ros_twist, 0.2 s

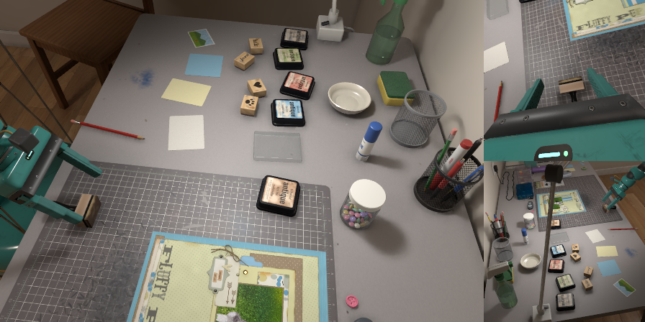R 541 -359 61, 67 1 -74, 1 -100 0, 84. Camera 824 -675 592, -3 62 -78, 99 10 4

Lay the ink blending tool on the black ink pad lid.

twist: {linear: {x: -0.007, y: 0.000, z: -0.001}, angular: {x: 0.00, y: 0.00, z: 0.03}}
gripper: {position: 0.084}
